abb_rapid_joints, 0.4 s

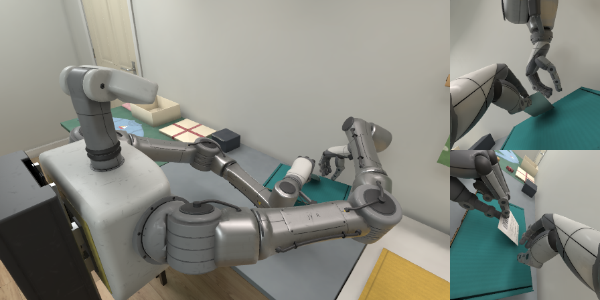R joints 71 51 -51 70 106 -75 -45, 759 -243 137, 0 0 -100, 25 97 0, 20, tips 16 33 134, 25 69 135, 6 68 135, -11 69 131. L joints 76 -1 -85 77 -13 -103 102, 681 -195 165, 77 15 -62, -61 -10 -79, 0, tips 18 -44 133, 18 -55 134, 7 -49 67, -11 -47 60. Torso joints 640. Base. Camera -111 -499 724, 63 58 -51, 68 -73 1
T_ROB_R: MoveAbsJ [71.3,50.6,-51.2,70.2,105.5,-74.7,-45.2], vmax, fine, tool0;
T_ROB_R: g_MoveTo 19.8;
T_ROB_R: Set_thumb [15.6,32.6,134.3];
T_ROB_R: Set_index [25.1,68.8,135.2];
T_ROB_R: Set_middle [6.5,68.4,135.4];
T_ROB_R: Set_ring [-11.4,68.8,131.3];
T_ROB_L: MoveAbsJ [75.8,-0.7,-85.3,76.8,-12.7,-103.3,101.8], vmax, fine, tool0;
T_ROB_L: g_MoveTo 0.0;
T_ROB_L: Set_thumb [17.6,-44.1,133.1];
T_ROB_L: Set_index [18.3,-55.5,134.1];
T_ROB_L: Set_middle [7.1,-48.7,67.5];
T_ROB_L: Set_ring [-10.9,-46.6,60.0];
Set_torso [639.8];
Set_base [0.0,0.0,0.0];

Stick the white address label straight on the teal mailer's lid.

T_ROB_R: MoveAbsJ [71.3,50.6,-51.1,70.1,105.6,-74.7,-45.3], vmax, fine, tool0;
T_ROB_R: g_MoveTo 19.9;
T_ROB_R: Set_thumb [15.6,32.5,134.4];
T_ROB_R: Set_index [25.5,69.0,135.2];
T_ROB_R: Set_middle [6.5,68.5,135.5];
T_ROB_R: Set_ring [-11.4,68.6,131.3];
T_ROB_L: MoveAbsJ [73.9,-1.6,-89.5,76.7,-13.1,-104.4,105.8], vmax, fine, tool0;
T_ROB_L: g_MoveTo 0.1;
T_ROB_L: Set_thumb [18.6,-57.0,128.1];
T_ROB_L: Set_index [20.4,-43.4,129.0];
T_ROB_L: Set_middle [7.1,-48.7,67.3];
T_ROB_L: Set_ring [-10.9,-45.8,60.6];
Set_base [0.0,0.3,0.0];
